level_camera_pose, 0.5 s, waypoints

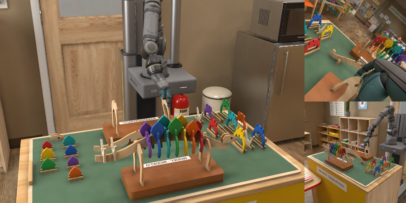R 54 512 1219, 11 99 1, 31 -3 -95, 42, tips 13 2 104, 13 74 105, 5 37 54. Base. Camera 653, 0 39 92, 100 0 0
R513628555511599501531497405042t500500500i500500500m500500500 B500500500

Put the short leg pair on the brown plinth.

R516628555499600497531497405027t500506501i500493500
